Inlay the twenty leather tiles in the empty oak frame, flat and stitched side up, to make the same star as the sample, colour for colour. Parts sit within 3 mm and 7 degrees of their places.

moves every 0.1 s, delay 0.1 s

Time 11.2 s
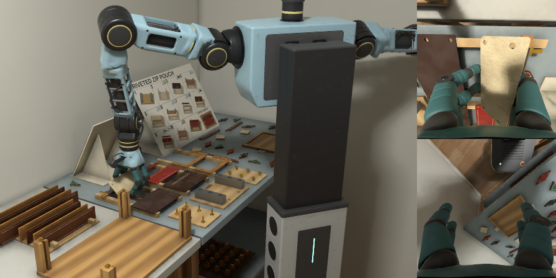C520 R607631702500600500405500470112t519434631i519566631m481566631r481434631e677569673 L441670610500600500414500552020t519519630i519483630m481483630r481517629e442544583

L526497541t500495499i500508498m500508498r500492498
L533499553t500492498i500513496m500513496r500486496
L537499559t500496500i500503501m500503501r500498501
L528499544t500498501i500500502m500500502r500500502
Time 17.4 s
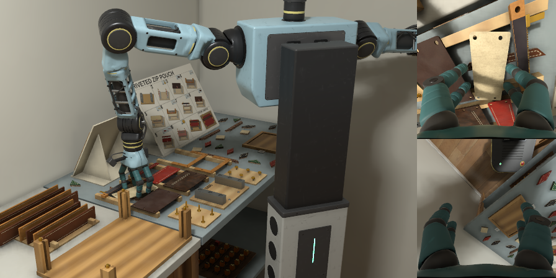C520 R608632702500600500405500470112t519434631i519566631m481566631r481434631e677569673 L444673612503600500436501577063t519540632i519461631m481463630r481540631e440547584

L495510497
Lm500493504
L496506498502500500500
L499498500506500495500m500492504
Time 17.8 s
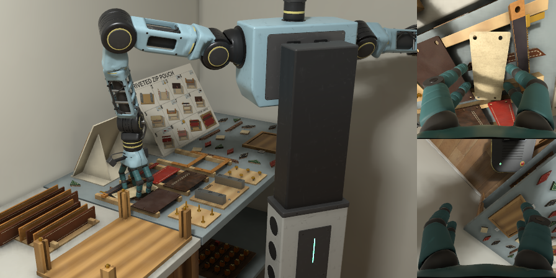C520 R608632702500600500405500470112t519434631i519566631m481566631r481434631e677569673 L444672612503600500436502577063t519540632i519461631m481463630r481540631e440547585

L501493503510500490500r500499500e503490500
L503492506513500488500m500491502
L502493508515499488500m500498499
L504496507515499487500m500504498
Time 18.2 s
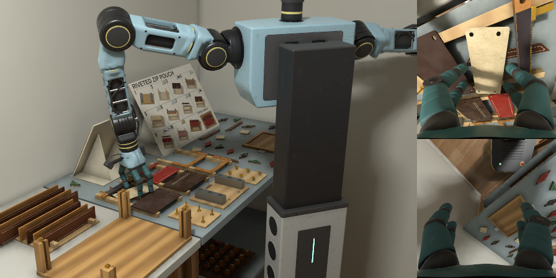C520 R607631702500600500405500470112t519434631i519566631m481566631r481434631e677569673 L445671613516598510436503577063t519540632i519461631m481455634r481539631e441545584

L505500505513500488500
L504504503510500490500m500504498
L502505502507500494500
L501505501504500497500
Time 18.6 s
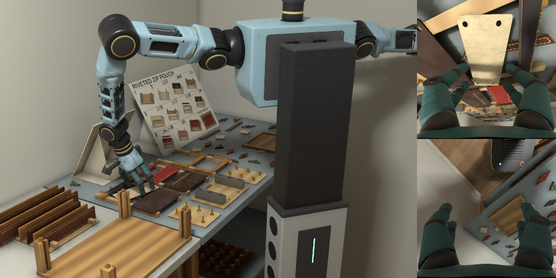C520 R607631702500600500405500470112t519434631i519566631m481566631r481434631e677569673 L446671616529593524436501577063t519540632i519461631m481460631r481539631e444550576

L501504500
hold
hold
hold
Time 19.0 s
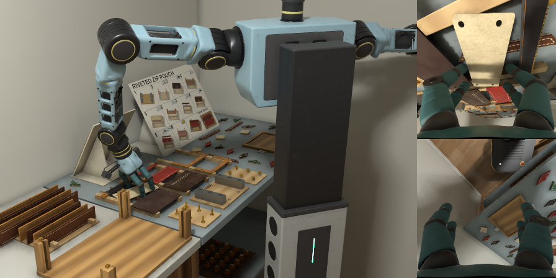C520 R607631702500600500405500470112t519434631i519566631m481566631r481434631e677569673 L447672616530592525436500577063t519540632i519461631m481460631r481539631e444551575

Lt500496500i500505500m500505500r500495500
hold
Lt500495500i500505500m500505500r500495500
Lt500495500i500505500m500505500r500495500
Lt500500499i500499500m500505500r500495500
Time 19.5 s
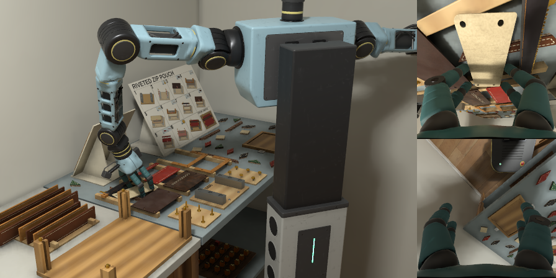C520 R607631702500600500405500470112t519434631i519566631m481566631r481434631e677569673 L446672616530592525436500577057t519537632i519463631m481464631r481535631e444551575

Li500499500m500505500r500495500
Lm500505500r500495500
Lm500505500r500495500
Lm500505500r500495500
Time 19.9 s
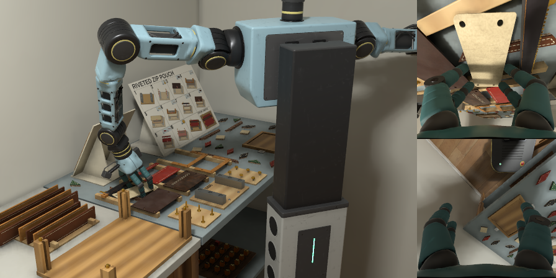C520 R607631702500600500405500470112t519434631i519566631m481566631r481434631e677569673 L447672616530592525436500577058t519537631i519463631m481469631r481530631e444551575

Lm500505500r500495500
Lm500505500r500495500
Lm500505500r500495500
Lm500505500r500495500
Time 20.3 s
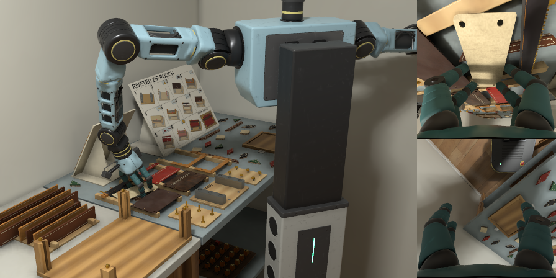C520 R607631702500600500405500470112t519434631i519566631m481566631r481434631e677569673 L447672616530592525436500577058t519537631i519463631m481475631r481524631e444551575

Lm500505500r500495500
Lm500505500r500495500
Lm500505500r500495500
Lm500505500r500495500
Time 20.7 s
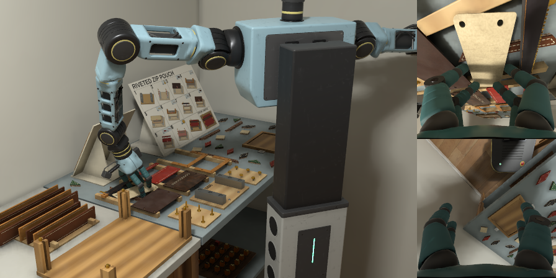C520 R607631702500600500405500470112t519434631i519566631m481566631r481434631e677569673 L447672616530592525436500577058t519537631i519463631m481481631r481519631e444551575

Lm500505500r500495500
Lm500505500r500495500
Lm500505500r500495500
Lm500505500r500495500
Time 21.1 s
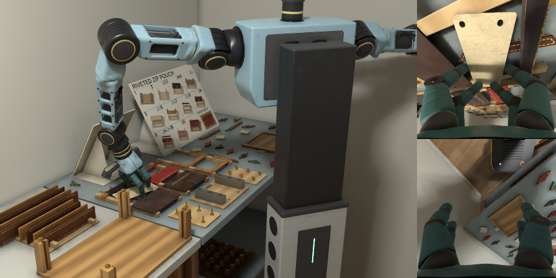C520 R607631702500600500405500470112t519434631i519566631m481566631r481434631e677569673 L447672616530592525436500577058t519537631i519463631m481486631r481514631e444551575

Lm500505500r500495500
Lm500505500r500495500
Lm500505500r500495500
Lt500498500i500502500m500502499r500498499
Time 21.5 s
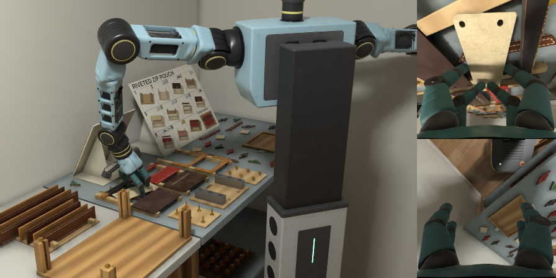C520 R607631702500600500405500470112t519434631i519566631m481566631r481434631e677569673 L447672616530592525436500577058t519537631i519463631m481491631r481508631e444551575

Lt500494500i500508499m500506497r500494497
Lt500490499i500514498m500511494r500489494
Lt500490499i500515498m500512494r500488494
Li500515498m500512494r500488494
L500499499t500491499i500515498
L500498499
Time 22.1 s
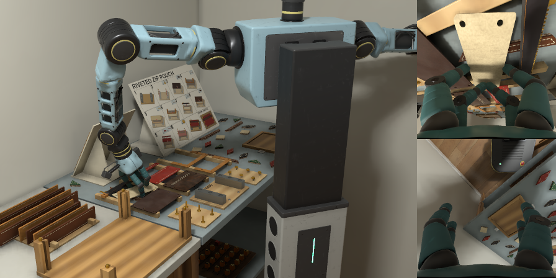C520 R607631702500600500405500470112t519434631i519566631m481566631r481434631e677569673 L447672616530592525436500577053t519534631i519465631m481494630r481506630e444551575

hold
L501497500
L501494500
L502490501
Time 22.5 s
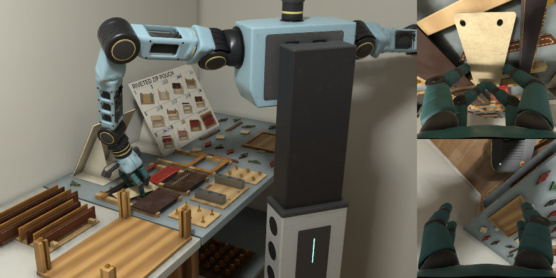C520 R607631702500600500405500470112t519434631i519566631m481566631r481434631e677569673 L446672616530592525436500577052t519534631i519466631m481494630r481506630e444551575

L506487508500498500500
L511485518500495500500t500492499i500511498m500514494r500486494
L518488532500490500500
L523493542500487500500i500512498
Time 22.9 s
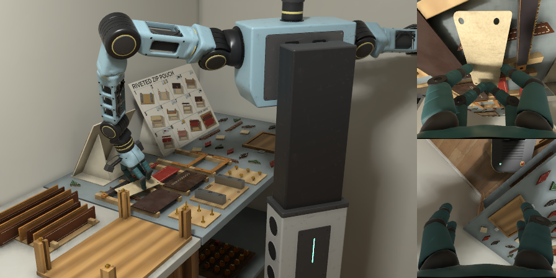C520 R607631702500600500405500470112t519434631i519566631m481566631r481434631e677569673 L448667619529592526433500574045t519531631i519470631m481494630r481505630e445548575

L525497545500487500500
L524499542501488500500
L523499539501488500500e487500534
L523499536501489499500
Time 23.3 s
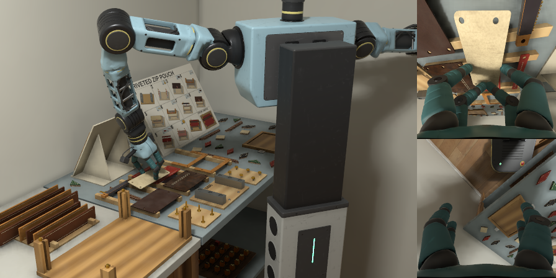C520 R607631702500600500405500470112t519434631i519566631m481566631r481434631e677569673 L456666634524593529423500564044t519530631i519469631m481494631r481505631e441546584

L523499533501490498500
L520499529501491499500
L514501522501492500500
L508504515
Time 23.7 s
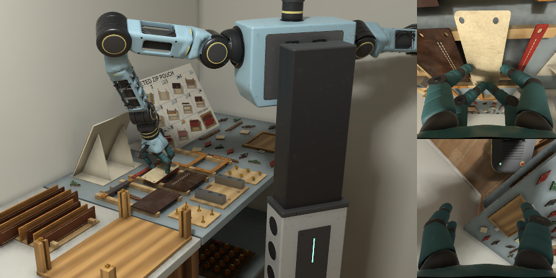C520 R607631702500600500405500470112t519434631i519566631m481566631r481434631e677569673 L463666645522592532417501555044t519530631i519469631m481494631r481505631e438549590

L504510508
L501514503
L500513500
L500509499
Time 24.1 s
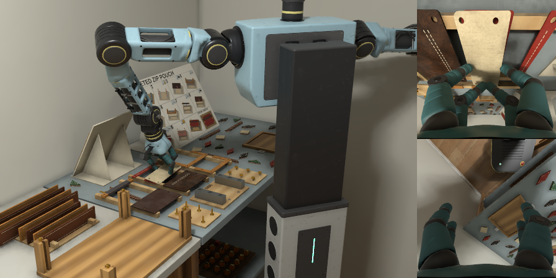C520 R607631702500600500405500470112t519434631i519566631m481566631r481434631e677569673 L464670648521592533415501552044t519530631i519469631m481494631r481505631e437556589

hold
hold
hold
hold
L499502499t500494499i500508499m500510496r500490496
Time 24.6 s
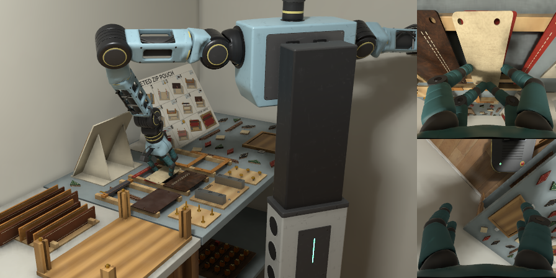C520 R607631702500600500405500470112t519434631i519566631m481566631r481434631e677569673 L465671648521592533415501552045t519531631i519470630m481494631r481505631e437557589

L499500499t500498500i500502500m500503499r500497499
L499499499t500501500i500499500m500499500r500501500
Lt500503500i500496500m500497500r500503500
L499497499t500506500i500494500m500494499r500506499
L499495499t500513500i500485500m500475500r500525500
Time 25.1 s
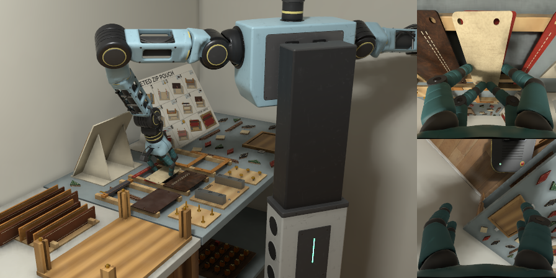C520 R607631702500600500405500470112t519434631i519566631m481566631r481434631e677569673 L465671648521592533415501552047t519533631i519469630m481492631r481507631e437557589

L500492499t500508500i500484500m500473500r500528500
L501490499t500502500i500490500r500523500
L501489499t500494500i500501500
L500489499i500508500
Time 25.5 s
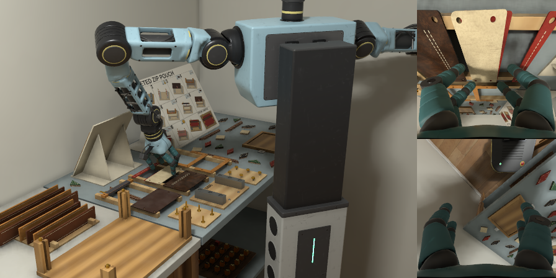C520 R607631702500600500405500470112t519434631i519566631m481566631r481434631e677569673 L464668648521592533415500552071t519542631i519455631m481469632r481531632e437555589

L500492499i500509500
hold
hold
hold
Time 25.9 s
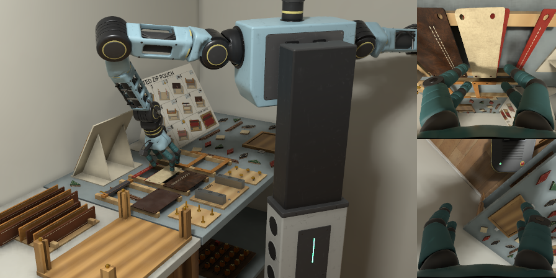C520 R607631702500600500405500470112t519434631i519566631m481566631r481434631e677569673 L464666648521592533415500552058t519537631i519462631m481464631r481536631e438552589

L497499493499493501500t500494500i500506500m500506500r500494500
L492499486497484502500t500488500i500512500m500512500r500488500
L486499476493473503500t500488500i500512500m500512500r500488500
L481499469491465503500t500488500i500512500m500512500r500488500
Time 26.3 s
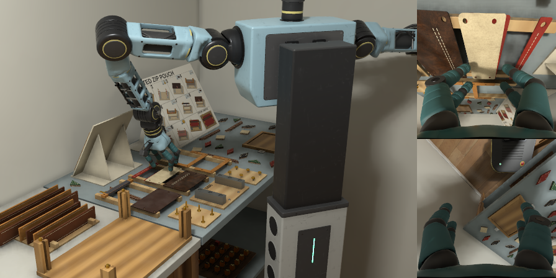C520 R607631702500600500405500470112t519434631i519566631m481566631r481434631e677569673 L463666646518593533411500546048t519532631i519468631m481468631r481532631e438551587

L476500462489457502500t500499500i500502500m500503499r500497499
L474500458487453501500t500495499i500507499m500508498r500492498
L472500456486450500500t500497500i500504500m500504500r500496500
L471500456486449498500
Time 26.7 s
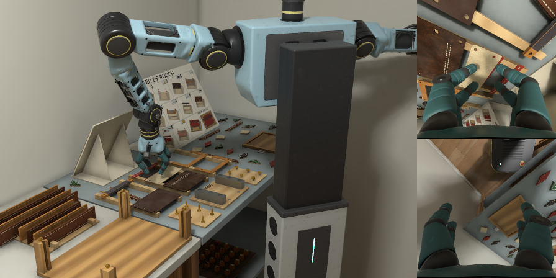C520 R607631702500600500405500470112t519434631i519566631m481566631r481434631e677569673 L455666634502597526400501503030t519523631i519476631m481478631r481522631e442548581

L471500456487449496500t500499500i500501500m500501500r500499500
L471500457488450494500t500496499i500507498m500507498r500493498e505487499
L474501462490457493500t500498500i500502500m500503500r500497500
L479503469492465494500t500495499i500506498m500507498r500493498
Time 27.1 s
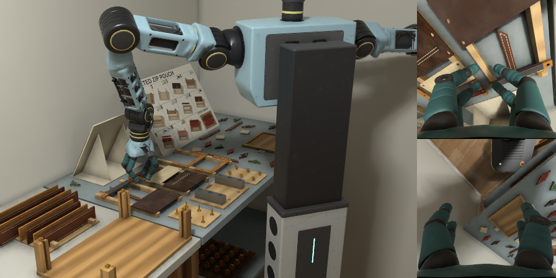C520 R607631702500600500405500470112t519434631i519566631m481566631r481434631e677569673 L445666619495599509416501446022t519519631i519481630m481482630r481518630e444544578

L485505479495476496500t500501501i500498501m500497501r500503501
L491505486497485497500m500496501r500504501
L496503493498492499500
Li500498501
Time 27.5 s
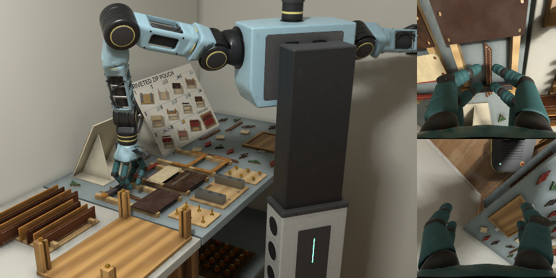C520 R607631702500600500405500470112t519434631i519566631m481566631r481434631e677569673 L439667611500600501439500421018t519517631i519483630m481484630r481516630e444543579

L500500499t500501500
L500500499500500500500
hold
hold
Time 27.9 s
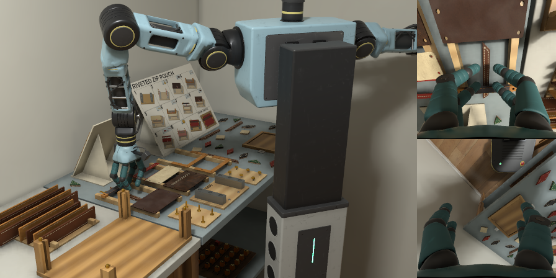C520 R607631702500600500405500470112t519434631i519566631m481566631r481434631e677569673 L438668610500600500441500419021t519519631i519481631m481482631r481518631e444543579

hold
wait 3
L501504500
L502510500
L502514500
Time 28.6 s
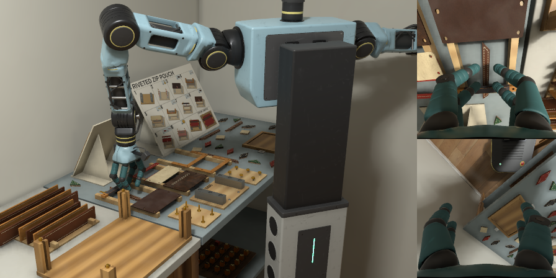C520 R607631702500600500405500470112t519434631i519566631m481566631r481434631e677569673 L438668610500600500441500419021t519519631i519481631m481482631r481518631e444543579

L501516500
L500515500
L501514499
L501510499
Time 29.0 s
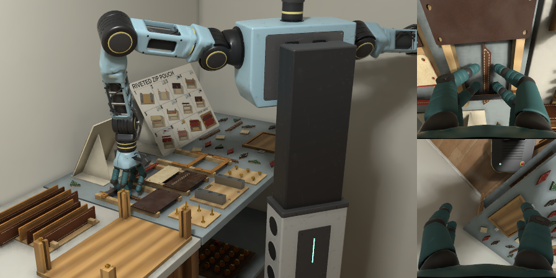C520 R607631702500600500405500470112t519434631i519566631m481566631r481434631e677569673 L439674610500600500441500419021t519519631i519481631m481482631r481518631e442549581

L501507500
hold
hold
hold
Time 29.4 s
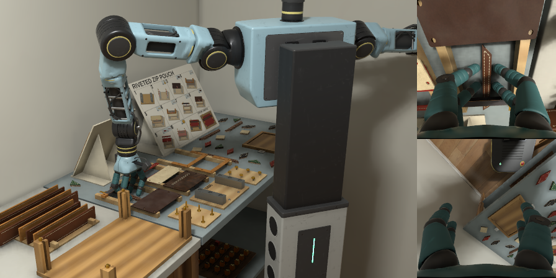C520 R607631702500600500405500470112t519434631i519566631m481566631r481434631e677569673 L439676610500600500441500419021t519519631i519481631m481482631r481518631e441550581

hold
Lt500495500i500505500m500505500r500495500
hold
Lt500495500i500505500r500495500
Lt500495500i500505500m500505500r500495500
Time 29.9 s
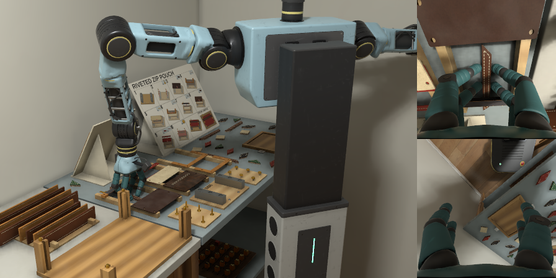C520 R607631702500600500405500470112t519434631i519566631m481566631r481434631e677569673 L439676610500600500441500419014t519515631i519485631m481485631r481515631e441550581

Lt500499500i500501500m500501500r500499500
Lt500496498i500506498m500506498r500494498
Lt500493496i500511495m500511495r500489495
Lt500491496i500514494m500514494r500487494
L500500498500504500500
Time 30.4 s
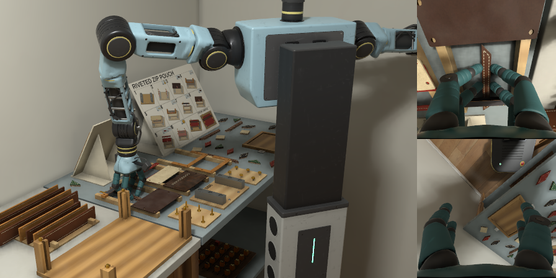C520 R607631702500600500405500470112t519434631i519566631m481566631r481434631e677569673 L439676610500600500441500419010t519513630i519486631m481487631r481513631e441550581

L500500496500510500500i500512495m500512495
L500500495500516500500
L500500494500519500500t500497499i500507497m500507497r500493497
L500500494500521500500
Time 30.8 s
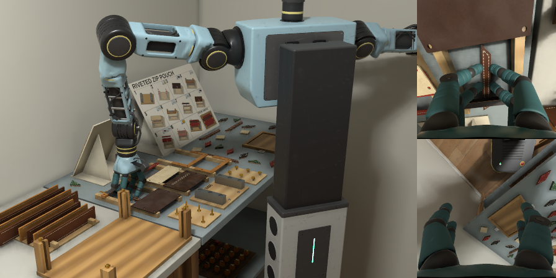C520 R607631702500600500405500470112t519434631i519566631m481566631r481434631e677569673 L439676609500600500432500427009t519512630i519487631m481487630r481513630e441550581

L500500494500521500500
L500500494500521500500
L499500494500521500500i500508497m500505498
L499500495499518499500m500502499
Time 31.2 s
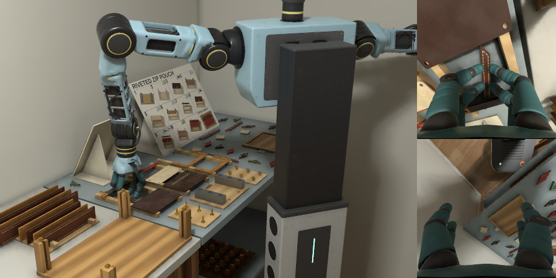C520 R607631702500600500405500470112t519434631i519566631m481566631r481434631e677569673 L439675608500600500416500445005t519510630i519489629m481491629r481510629e441549582

L498498497496511498500t500498499i500504499m500502499
L498496500494505497500t500497499i500505498m500503499r500495498
L499493501492502496500t500497499i500505498m500505499r500494498
L501493500493500496500t500497499i500505498m500506498r500493498
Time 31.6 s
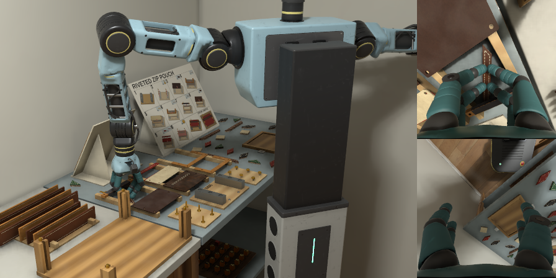C520 R607631702500600500405500470112t519434631i519566631m481566631r481434631e677569673 L438674607503600494410500457000t519508629i519493628m481492628r481508628e441548583

L504494495494500497500t500497499i500505498
L506495491495500498500
L507496488496500498500
L506496488496500498500
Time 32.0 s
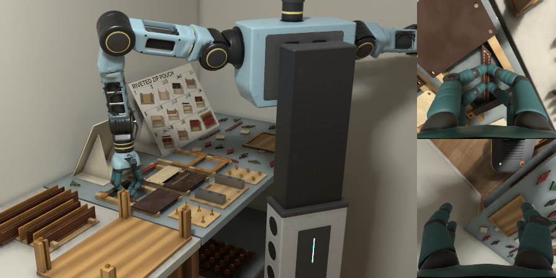C520 R607631702500600500405500470112t519434631i519566631m481566631r481434631e677569673 L439673605506599488410500457000t519507629i519494628m481492629r481507629e441548583

L506497488496500498500
L506497488496500498500
L506497488497500498500
L506496488497500498500r500493497
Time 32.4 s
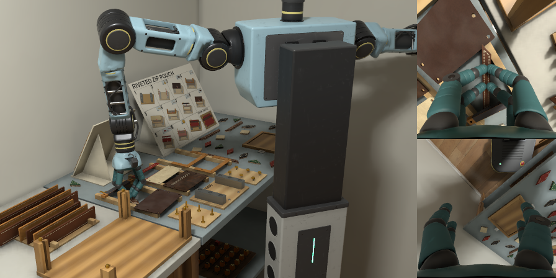C520 R607631702500600500405500470112t519434631i519566631m481566631r481434631e677569673 L441672601508598484410500457000t519507629i519494628m481492629r481507629e441546583

L506496488497500499500t500503501i500496502m500499501r500502500
L506496488496500499500
L506497489496500498500
L505495491t500497500i500504499m500505499r500495499
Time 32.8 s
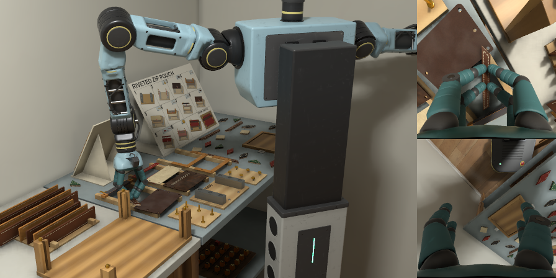C520 R607631702500600500405500470112t519434631i519566631m481566631r481434631e677569673 L443671597509598480410500457001t519509629i519492629m481492629r481509629e441545583

L504491494t500494498i500509496m500509496r500491496
L502488496t500498502i500501502m500501502r500500502
L501486498t500499502i500499503m500501502r500500503
L503487500500503500500t500498502i500500503
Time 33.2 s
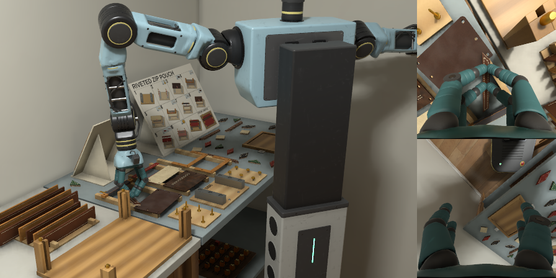C520 R607631702500600500405500470112t519434631i519566631m481566631r481434631e677569673 L444668595511597478410500457000t519508630i519493630m481493630r481507630e442542583

L505489500502508501500t500496500i500503501m500503500r500497501
L508493500503512501500t500497498i500504498m500504498r500496498
Lt500493497i500510496m500510496r500490496
Lt500495498i500507497m500507497r500494497
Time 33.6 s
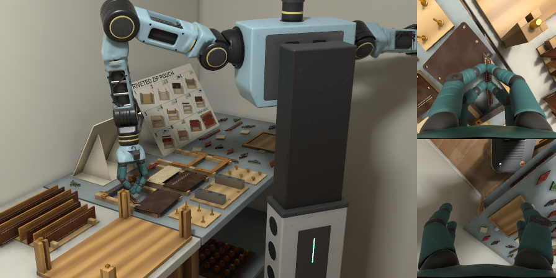C520 R607631702500600500405500470112t519434631i519566631m481566631r481434631e677569673 L445664596508598479406500465000t519506631i519493632m481494631r481507631e444539583

hold
L501499500500501500500m500506498
Lt500496499i500506498
hold
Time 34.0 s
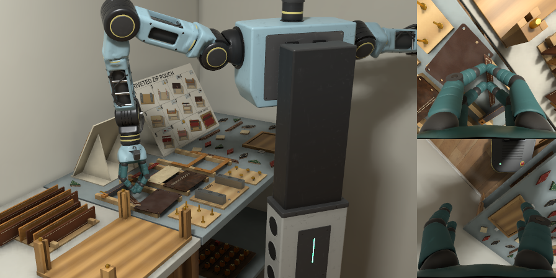C520 R607631702500600500405500470112t519434631i519566631m481566631r481434631e677569673 L445664596507598480405500467000t519506631i519493631m481494631r481507631e444538583

Lt500497498i500505497
Lt500501500i500501499m500501500r500499500
Lt500517504i500484504m500484504r500516504
Lt500540505i500463505m500469505r500540505
Lt500546502i500452503m500445500r500547502
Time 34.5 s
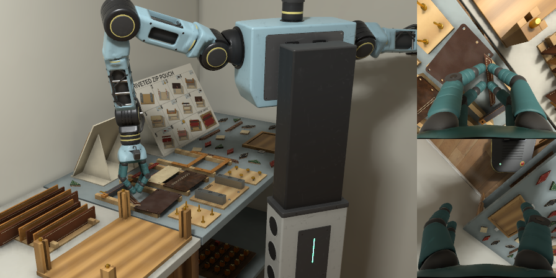C520 R607631702500600500405500470112t519434631i519566631m481566631r481434631e677569673 L446664596507598480405500468010t519514634i519487633m481489633r481513633e444538583

Lt500543497i500462499m500457499r500546497
Lt500527494i500468494m500465494r500531494
Lt500515495m500482495
Lt500506498
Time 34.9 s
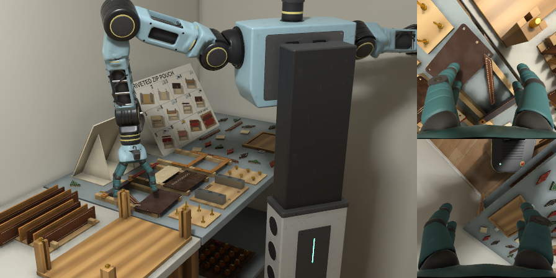C520 R607631702500600500405500470112t519434631i519566631m481566631r481434631e677569673 L446664596507598480405500468104t519562633i519442634m481440633r481561633e444538583

Lt500501499i500496498m500497499r500502499
L498505503501498500500t500488500i500510499m500511499r500489499
L493513510503496500500t500488500m500512500r500488500
L488517517504493500500t500489500i500511500m500511500r500489500
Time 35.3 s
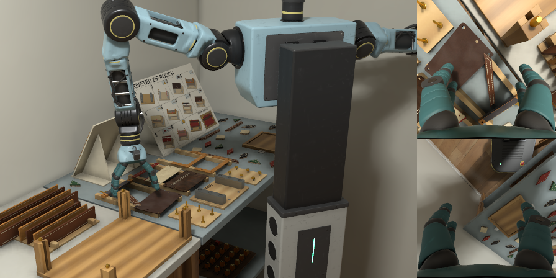C520 R607631702500600500405500470112t519434631i519566631m481566631r481434631e677569673 L445666597508598481406501466098t519557632i519442631m481442632r481558632e443540583

L484515522505491500500t500489500i500511500m500511500r500489500
L486511521505492500500t500489498i500512499m500511499r500489500
L490506516504494500500t500489494i500511496m500511496r500489497
L494503509t500487486i500511488m500511489r500489490
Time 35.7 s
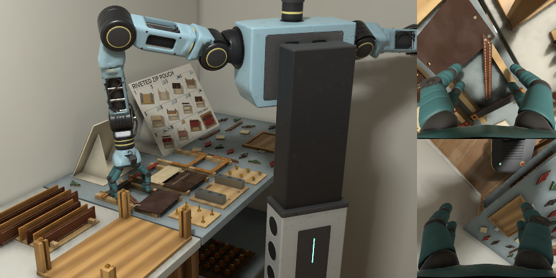C520 R607631702500600500405500470112t519434631i519566631m481566631r481434631e677569673 L440670604510599487409503458073t519544629i519455630m481455631r481546631e441545583

L498501504502498501500t500485483i500517482m500517482r500486485
L500501500t500487486i500515484m500515484r500485483
L501501499t500490490i500512488m500512487r500488486
L500501499500500500500t500491494i500509492m500508492r500491490
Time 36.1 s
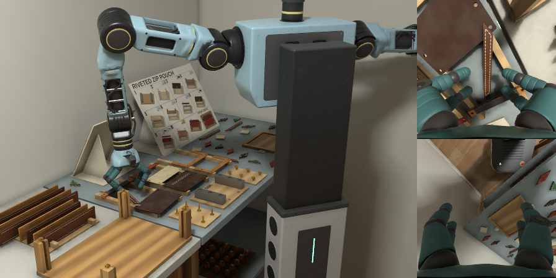C520 R607631702500600500405500470112t519434631i519566631m481566631r481434631e677569673 L439671605509599488410503456042t519529613i519470615m481470615r481531617e441546583

L500501499t500493497i500508495m500508495r500492494
L500501499t500497499i500502498m500502498r500493497
L501502499t500498500i500503499m500503499r500497499
Lr500499499
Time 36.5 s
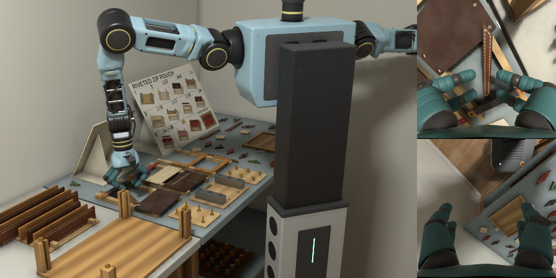C520 R607631702500600500405500470112t519434631i519566631m481566631r481434631e677569673 L439671605509599488410503456028t519521609i519477609m481477609r481522609e441546583

Lt500497499i500505498m500505498r500497498
L500501500t500499500i500501500m500501500r500499500
L500501500i500501500m500501500r500498500
L501502500
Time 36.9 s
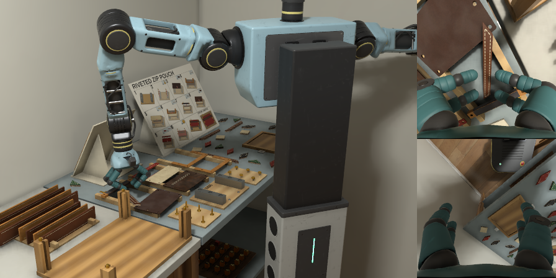C520 R607631702500600500405500470112t519434631i519566631m481566631r481434631e677569673 L439672605509599488410503456023t519519609i519480608m481480609r481521608e441546584

Lt500501500
L501501499
hold
hold
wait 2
